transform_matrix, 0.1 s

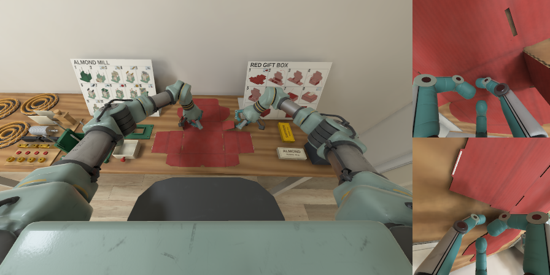R 598 -178 12, -1 50 -86, 1 86 50, 10, tips 0 1 146, 17 9 109, -16 9 109. L 598 47 13, 0 -24 -97, 0 97 -24, 12, tips 0 -4 144, 16 -9 109, -17 -9 109. Base. Head 0 55. Camera 100 0 617, 57 0 -82, 0 -100 0
right matrix: -1.000 0.005 -0.008 0.598 0.000 0.864 0.504 -0.178 0.010 0.504 -0.864 0.012; gripper: 0.010; thumb: 0.000 0.001 0.146; index: 0.017 0.009 0.109; middle: -0.016 0.009 0.109
left matrix: -1.000 0.001 -0.005 0.598 0.002 0.970 -0.243 0.047 0.004 -0.243 -0.970 0.013; gripper: 0.012; thumb: 0.000 -0.004 0.144; index: 0.016 -0.009 0.109; middle: -0.017 -0.009 0.109
base: 0.000 0.000 0.000
head: -0.002 0.961

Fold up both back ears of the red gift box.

right matrix: -1.000 0.006 -0.004 0.598 0.004 0.865 0.501 -0.169 0.006 0.501 -0.865 0.010; thumb: 0.000 0.000 0.146; index: 0.017 0.010 0.109
left matrix: -1.000 0.002 -0.004 0.596 0.003 0.970 -0.243 0.046 0.004 -0.243 -0.970 0.008; gripper: 0.009; thumb: 0.000 0.001 0.147; index: 0.016 -0.010 0.109; middle: -0.017 -0.009 0.108
